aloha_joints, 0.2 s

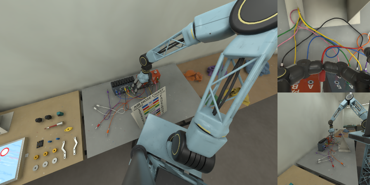R joints -4 37 48 121 -26 46 -70, 399 359 155, -22 -3 -97, -73 66 15, 0, tips 0 -14 158, 30 95 176, 0 9 160, -30 95 176. Torso joints 584. Camera -1 229 866, 42 19 -89, 40 -92 0
[-0.066, 0.647, 0.835, 2.120, -0.452, 0.796, -1.228, 0.00, 0.000, -0.014, 0.158, 0.030, 0.095, 0.176, 0.000, 0.009, 0.160, -0.030, 0.095, 0.176, 0.584]

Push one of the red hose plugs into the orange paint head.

[-0.086, 0.718, 0.757, 2.109, -0.490, 0.732, -1.186, 0.00, 0.000, -0.009, 0.155, 0.030, 0.096, 0.176, 0.000, 0.000, 0.155, -0.030, 0.095, 0.176, 0.584]
